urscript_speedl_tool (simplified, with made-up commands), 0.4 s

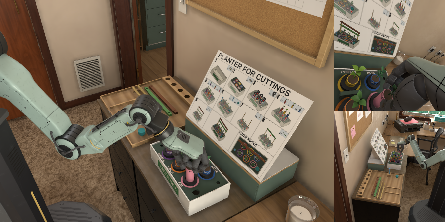R 60 701 631, 4 100 -1, 97 -4 -22, 22, tips 20 35 149, 31 76 150, 8 76 150, -13 52 67. Base. Camera 1604, -1 60 80, 100 2 0

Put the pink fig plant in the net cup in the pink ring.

speedl(in_tool([-0.001, -0.004, 0.086, 0.00, 0.00, 0.00]), a=5)
rq_move(237)
set_thumb([-0.002, -0.019, 0.006])
set_index([0.004, 0.010, 0.003])
set_middle([0.001, 0.011, 0.005])
set_ring([0.000, 0.000, 0.000])
set_base([0.000, 0.000, 0.000])
